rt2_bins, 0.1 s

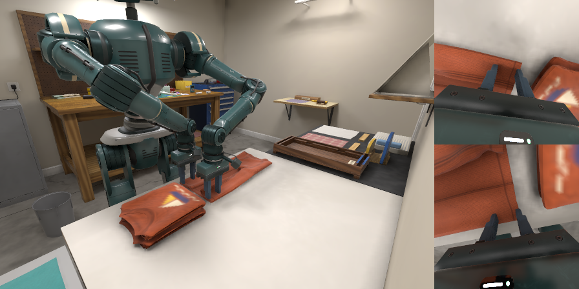R 239 68 21, 0 0 -100, 7 -100 0, 38. L 377 83 22, 0 1 -100, 9 -100 -1, 38. Base. Camera 850 -313 430, -71 61 -35, 65 76 1

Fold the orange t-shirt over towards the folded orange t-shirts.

0 128 128 127 128 128 128 166 128 128 127 128 128 128 167 128 128 128
